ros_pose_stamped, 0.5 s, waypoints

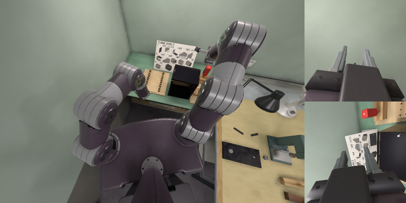R 528 -499 1273, 59 -40 -70, -64 29 -71, 44. L 526 98 1243, 85 52 0, 1 0 -100, 42. Base. Camera 2 -13 1847, 41 -7 -91, -18 -98 0
right_pose: {position: {x: 0.5278, y: -0.4990, z: 1.2728}, orientation: {x: -0.481, y: 0.786, z: -0.354, w: 0.160}}
right_gripper: {position: 0.0442}
left_pose: {position: {x: 0.5256, y: 0.0975, z: 1.2426}, orientation: {x: -0.616, y: 0.343, z: -0.348, w: 0.618}}
left_gripper: {position: 0.0424}
base: {forward: 0.0000, left: 0.0000, turn_left: 0.000}

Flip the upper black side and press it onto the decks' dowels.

right_pose: {position: {x: 0.5122, y: -0.4097, z: 1.2369}, orientation: {x: -0.416, y: 0.734, z: -0.475, w: 0.252}}
left_pose: {position: {x: 0.5258, y: 0.0974, z: 1.2425}, orientation: {x: -0.616, y: 0.344, z: -0.348, w: 0.618}}
base: {forward: -0.0001, left: 0.0000, turn_left: 0.000}
